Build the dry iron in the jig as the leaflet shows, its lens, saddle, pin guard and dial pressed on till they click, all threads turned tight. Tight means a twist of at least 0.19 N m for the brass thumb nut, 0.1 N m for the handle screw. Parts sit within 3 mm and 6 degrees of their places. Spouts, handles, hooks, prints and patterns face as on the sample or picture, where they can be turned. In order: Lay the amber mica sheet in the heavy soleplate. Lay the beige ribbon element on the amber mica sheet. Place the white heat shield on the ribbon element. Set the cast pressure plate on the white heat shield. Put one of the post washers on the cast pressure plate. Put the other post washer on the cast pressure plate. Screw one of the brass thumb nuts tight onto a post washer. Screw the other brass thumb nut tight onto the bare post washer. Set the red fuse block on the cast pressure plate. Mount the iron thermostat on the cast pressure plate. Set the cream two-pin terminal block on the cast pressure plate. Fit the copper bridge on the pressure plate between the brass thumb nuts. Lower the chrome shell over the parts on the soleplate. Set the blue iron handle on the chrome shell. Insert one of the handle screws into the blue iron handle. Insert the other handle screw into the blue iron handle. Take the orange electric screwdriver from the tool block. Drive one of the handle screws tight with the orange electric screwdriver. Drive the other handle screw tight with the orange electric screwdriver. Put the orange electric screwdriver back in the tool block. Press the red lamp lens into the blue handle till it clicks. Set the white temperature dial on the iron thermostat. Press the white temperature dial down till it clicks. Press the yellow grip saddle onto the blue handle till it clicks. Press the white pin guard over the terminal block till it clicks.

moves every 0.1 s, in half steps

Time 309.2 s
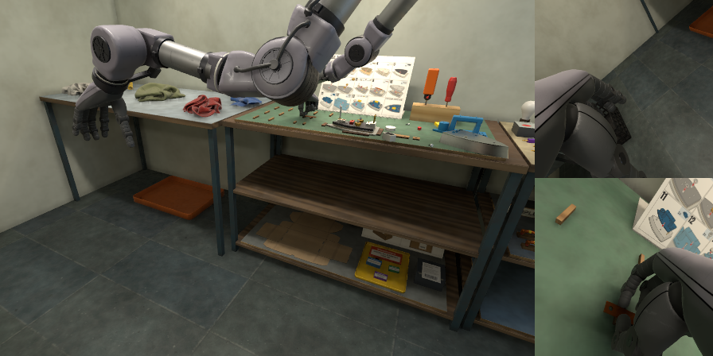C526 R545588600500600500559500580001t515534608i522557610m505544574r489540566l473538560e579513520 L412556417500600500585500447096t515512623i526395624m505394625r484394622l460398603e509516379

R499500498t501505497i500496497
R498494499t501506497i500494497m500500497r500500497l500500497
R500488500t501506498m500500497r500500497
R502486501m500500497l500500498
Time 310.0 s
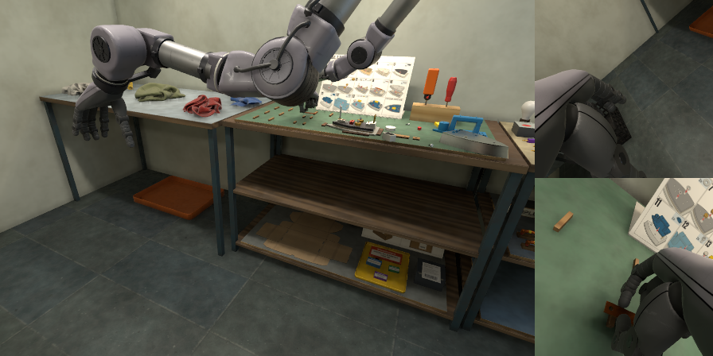C526 R545583600500600500559500580001t515534608i522556609m505544567r488541558l473538554e582514519 L412556417500600500585500447096t515512623i526395624m505394625r484394622l460398603e509516379

R500488500
Rm500500497r500501498l500501498
R500496500
hold
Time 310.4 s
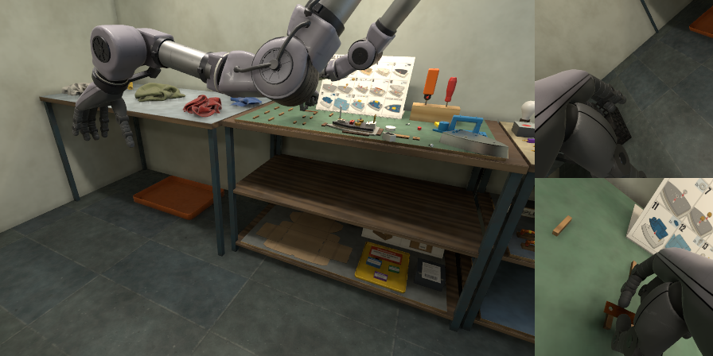C526 R545581600500600500559500581001t515534608i522556609m505544564r488542556l473539552e582515519 L412556417500600500585500447096t515512623i526395624m505394625r484394622l460398603e509516379

Rm500501499r500501500l500501499
hold
hold
R509488492
R520472483
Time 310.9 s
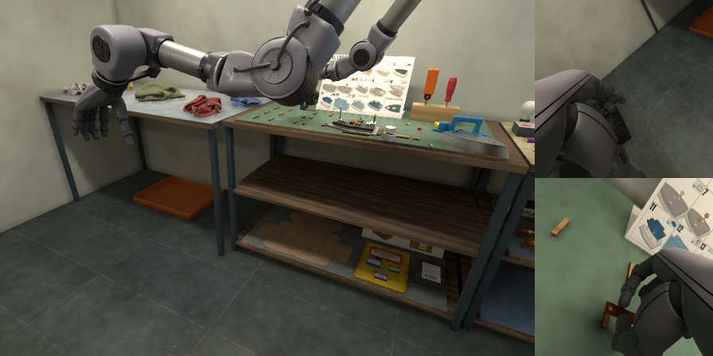C526 R546579599500600500559500580001t515534608i522556609m505545563r488543556l472540551e583515518 L412556417500600500585500447096t515512623i526395624m505394625r484394622l460398603e509516379

R534454468
R541440458
R551440448
R562444439
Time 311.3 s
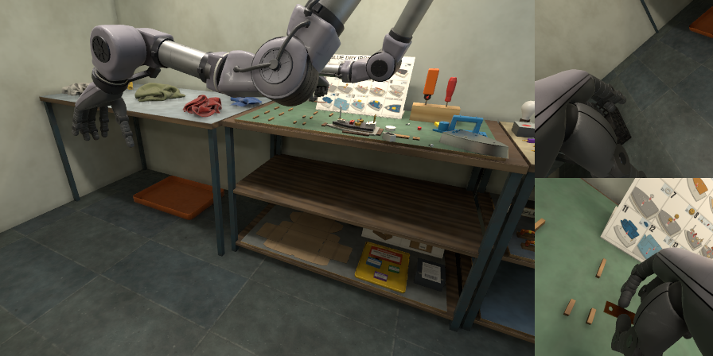C526 R555568590499600500559500581001t515534608i522556609m505545563r488543556l472540551e597523512 L412556417500600500585500447096t515512623i526395624m505394625r484394622l460398603e509516379

R570460433
R573476430499498498500
R574488426
R576496424
